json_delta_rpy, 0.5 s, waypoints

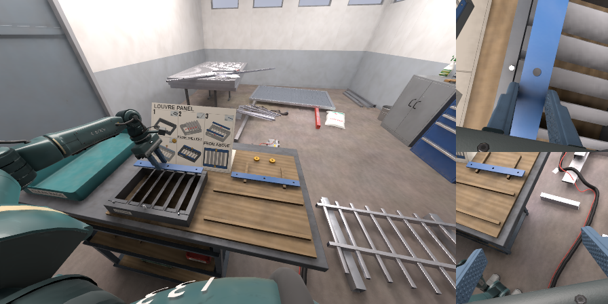R 348 -391 289, 53 48 -70, 64 -77 -5, 110. L 471 447 111, 5 -30 -95, -99 -17 0, 31. Base. Camera 111 28 539, 75 25 -61, 32 -95 0

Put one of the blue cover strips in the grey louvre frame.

{"right": {"position": {"x": 0.1, "y": -0.4, "z": -0.2}}, "left": {"position": {"x": -1.3, "y": 3.2, "z": 0.0}, "rotation": {"roll": 0.4, "pitch": -0.2, "yaw": -0.7}, "grip": 0.01}}
